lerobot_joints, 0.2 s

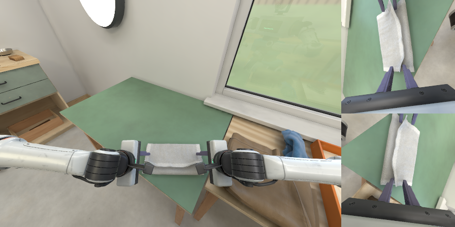R joints 62 51 -89 134 -147 74 -4, 417 -124 41, 50 19 -84, 86 0 51, 32. L joints 79 44 -106 133 -145 71 8, 416 103 41, 50 -19 -84, -86 0 -51, 32. Torso joints 293. Base. Head 0 41. Camera 154 0 530, 75 0 -66, 0 -100 0
{"right_j1.pos": 62.3, "right_j2.pos": 50.7, "right_j3.pos": -88.9, "right_j4.pos": 134.3, "right_j5.pos": -146.7, "right_j6.pos": 74.3, "right_j7.pos": -4.2, "right_grip.pos": 25, "left_j1.pos": 78.8, "left_j2.pos": 44.4, "left_j3.pos": -106.1, "left_j4.pos": 133.3, "left_j5.pos": -145.4, "left_j6.pos": 70.7, "left_j7.pos": 8.1, "left_grip.pos": 25, "t1.pos": 293.4, "forward.pos": 0.0, "left.pos": 0.0, "turn_left.pos": 0.0, "pan.pos": 0.1, "tilt.pos": 41.2}

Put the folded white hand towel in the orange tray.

{"right_j1.pos": 64.5, "right_j2.pos": 49.1, "right_j3.pos": -87.3, "right_j4.pos": 132.6, "right_j5.pos": -138.2, "right_j6.pos": 76.7, "right_j7.pos": -5.8, "right_grip.pos": 31, "left_j1.pos": 80.8, "left_j2.pos": 43.2, "left_j3.pos": -104.3, "left_j4.pos": 131.3, "left_j5.pos": -136.1, "left_j6.pos": 70.8, "left_j7.pos": 5.6, "left_grip.pos": 30, "t1.pos": 293.3, "forward.pos": 0.0, "left.pos": 0.0, "turn_left.pos": 0.0, "pan.pos": 0.0, "tilt.pos": 41.2}
